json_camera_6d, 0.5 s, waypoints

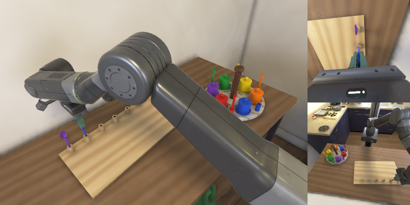R -277 80 749, 7 76 64, -72 -41 57, 7. Base. Camera 631, -7 -77 -64
{"arm": {"position": [-0.277, 0.080, 0.749], "rotation": [-0.695, 0.501, -0.516, -0.715, -0.410, 0.566], "gripper": 0.007}, "base": [0.000, 0.000, 0.000]}

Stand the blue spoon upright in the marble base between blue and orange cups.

{"arm": {"position": [-0.204, 0.038, 0.703], "rotation": [-0.701, 0.491, -0.516, -0.709, -0.412, 0.572], "gripper": 0.000}, "base": [0.000, 0.000, 0.000]}
